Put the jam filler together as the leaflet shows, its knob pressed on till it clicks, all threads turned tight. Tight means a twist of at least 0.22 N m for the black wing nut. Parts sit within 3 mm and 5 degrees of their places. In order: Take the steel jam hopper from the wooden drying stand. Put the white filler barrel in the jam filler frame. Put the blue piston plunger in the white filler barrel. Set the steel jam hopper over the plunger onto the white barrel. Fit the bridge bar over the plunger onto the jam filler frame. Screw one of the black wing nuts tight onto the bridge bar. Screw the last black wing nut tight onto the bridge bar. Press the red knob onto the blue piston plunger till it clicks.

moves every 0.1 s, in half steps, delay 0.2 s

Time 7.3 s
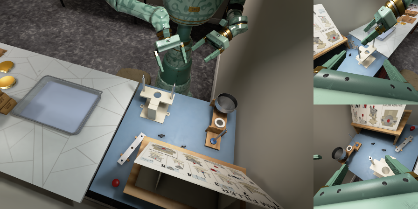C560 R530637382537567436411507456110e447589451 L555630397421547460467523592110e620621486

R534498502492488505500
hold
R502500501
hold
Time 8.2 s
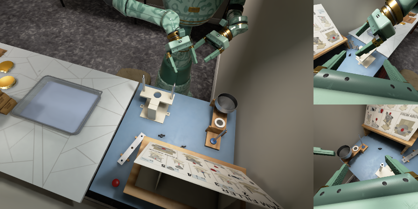C560 R539636382541564435415500447110e452590447 L555630397421548462471525592095e622621483

L508484479476550481500
L511480474471560478500e534462397
L514476469466570475500e525450384
L516476465464578471500e513438377
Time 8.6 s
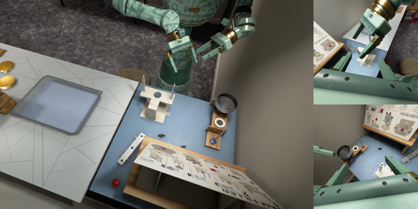C560 R539636382541564435415500447110e452590447 L556627394418552476497537593078e628618472

L515478463460582469500e500426376
L516478461460584469500e483420385
L516478461458586468500e468418397
L515480460458586468500e456418411
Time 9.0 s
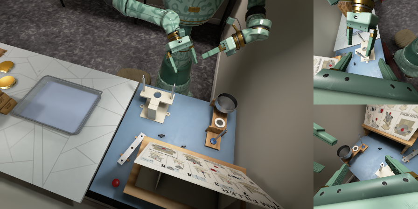C560 R539636382541565435415500447110e452590447 L559622386427568508557555561078e630602441

L512482456458584468500e446420426
L511484455458584468500
L509486454458584468500
L507488453457584467500
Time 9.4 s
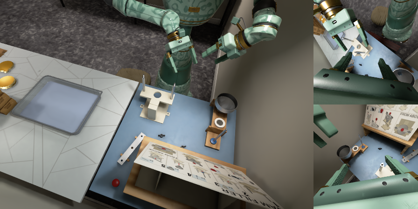C560 R539636382541564435415500447110e452590447 L562618377455586522588547498078e620585425

L503490453457586467500
L499490451458586468500
L495490450460586469500
L491492453462588470500
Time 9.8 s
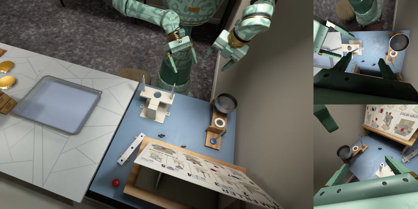C560 R539637382541565435415500447110e452590447 L563616367488599512574517435078e607575420

L490494454464588471500
L489496456466590471500
L484496457468590472500
L478496459468590472500
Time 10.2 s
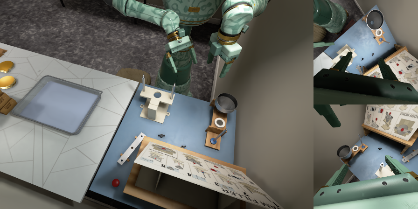C560 R539637382541564435415500447110e452590447 L562615358508599490529488405078e603572420

L475498460468592472500
L473500460468592472500
L470500461470592473500
L469500463470592473500
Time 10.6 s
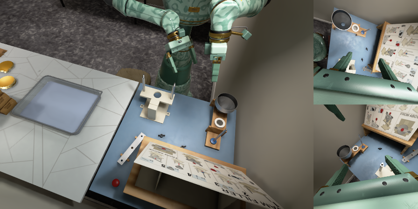C560 R539636382541564435415500447110e452590447 L558614349513591460462468413078e605573420

L463502464470592473500
L461504467469590474500
L459504471469588474500
L460506474470586475500
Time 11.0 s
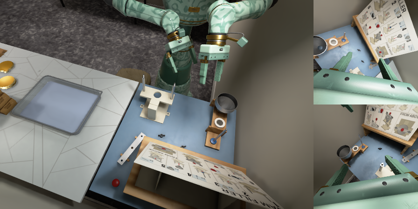C560 R539636382541564435415500447110e452590447 L552614341497579438413468463078e611573419

L462506477476578478500
L466504482478566482500
L472504488483554485500
L477504491486542489500
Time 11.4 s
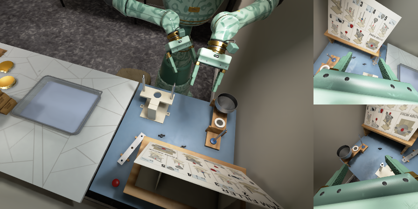C560 R539636382541564435415500447110e452590447 L543615334469567433406488531078e615571418

L484502495491530492500
L489502498494520494500
L494500499497510498500
L497500501
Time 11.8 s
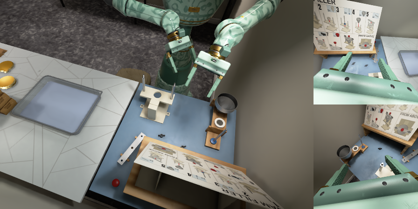C560 R539637382541564435415500447110e452590447 L539616332457565437416498555078e614569417

hold
hold
hold
hold
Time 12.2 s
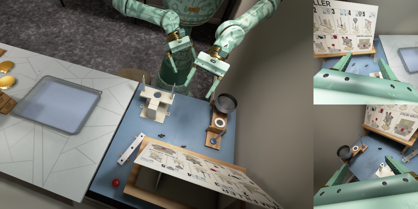C560 R539636382541564435415500447110e452590447 L539616332455564438419500558078e614569417

hold
L502498501
Re498506499 Le505498496
Re498508496 Le506502494
R499498502e496512495 L500498500e506508494
Re496512495 Le508512495
Re495514492 Le508514495
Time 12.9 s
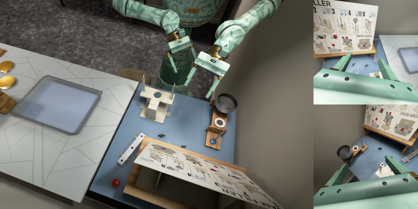C560 R539636382541565436415500447110e452592447 L539616332455564438419500558078e615570417

R502496501e496516491 Le509514493
Re496520491 Le509516493
Re495522490 Le509518493
Re495524490 Le510520492
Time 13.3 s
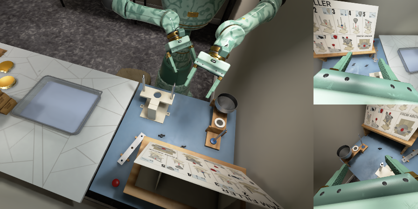C560 R539636382541565435415500447110e451595445 L539616332455564438419500558078e616573415

Re494526487 Le510520492
R501498503e494526487 Le510522492
Re495526485 Le508522491
Re495526485 Le508522491
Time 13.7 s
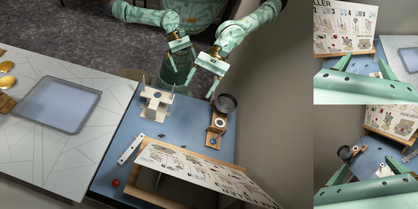C560 R539636382541564435415500447110e450599444 L539616332455564438419500558078e618576414

Re495526485 Le508522491
Re496526484 Le508522491
R501498503499500502500e496526484 Le506522490
Re496526484 Le505522491
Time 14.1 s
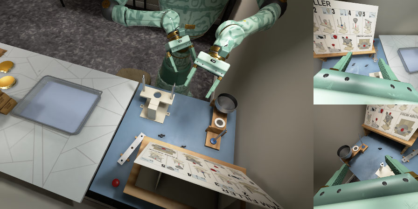C560 R539636382541564435415500447110e449605441 L539616332455564438419500558078e620581412

Re498524485 Le505520491
Re498522485 Le503520490
R501500503e498522485 Le503520490
Re497522482 Le503520490
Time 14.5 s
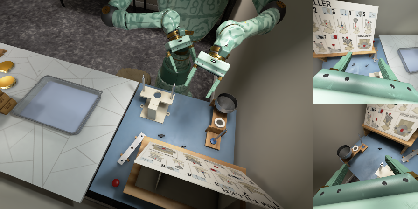C560 R539636382540564435415500447110e448610437 L539615332455564438419500558078e621585410

Re498522480 Le503520490
R500500500500498500500e498522480 L500500500e503520490
Re499522478 Le502522489
Re500522477 Le502522489
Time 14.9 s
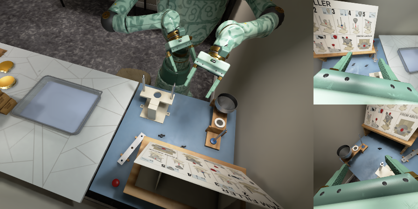C560 R539636382540564435415500447110e448614434 L539615332455564438419500558078e622589408

R501500503e502520478 Le502520489
Re501516482 Le502516492
Re502512485 Le501514494
Re502510489 L499500502e500512496
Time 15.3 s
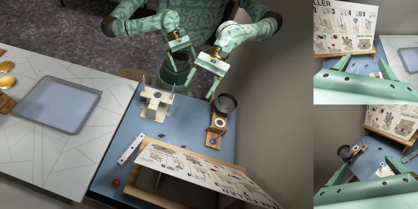C560 R539636382541564435415500447110e448620428 L539616332455564438419500558078e623595406

Re501508491 L500502500e500510496
R500502500 Le498508496
hold
hold
